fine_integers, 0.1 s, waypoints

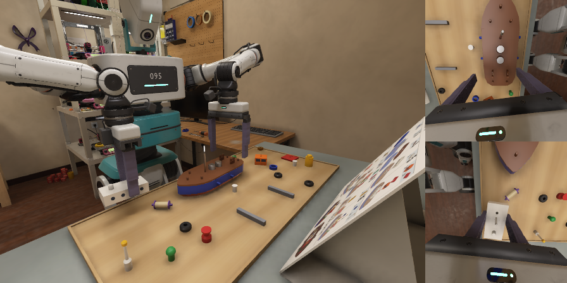R 347 -242 902, 0 -1 -100, 99 -14 0, 53. L 411 88 921, 0 0 -100, -99 -12 0, 116. Base. Camera 837 -450 1161, -65 70 -29, 74 67 -3
34711,-24150,90192,23687,20501,-48,5314,41097,8809,92130,-23507,20837,-52,11635,0,0,0

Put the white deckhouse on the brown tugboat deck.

34906,-21098,91493,27170,15766,-15,4310,42269,14321,92030,-24818,19253,-51,11635,32,-10,-5
